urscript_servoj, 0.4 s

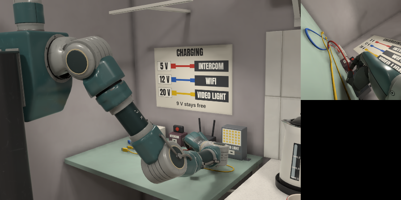R joints 8 30 6 66 121 -58 -120, 581 -296 31, 72 35 -61, 30 63 72, 0, tips 17 35 106, 19 53 108, 7 45 63, -10 43 56, -22 42 51. Torso joints 852. Base. Camera -595 -589 455, 92 36 -17, 35 -93 -5
servoj([0.1467, 0.5211, 0.1086, 1.1463, 2.1161, -1.0196, -2.1028])
rq_move(255)
set_thumb([0.017, 0.035, 0.106])
set_index([0.019, 0.053, 0.108])
set_middle([0.007, 0.045, 0.063])
set_ring([-0.010, 0.043, 0.056])
set_little([-0.022, 0.042, 0.051])
set_torso([0.852])
set_base([0.000, 0.000, 0.0000])

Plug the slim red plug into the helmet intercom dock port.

servoj([0.1329, 0.5652, 0.0513, 1.2139, 2.0110, -0.9344, -2.0292])
set_thumb([0.018, 0.041, 0.103])
set_index([0.020, 0.048, 0.104])
set_ring([-0.011, 0.043, 0.056])
set_base([0.000, 0.000, -0.0001])
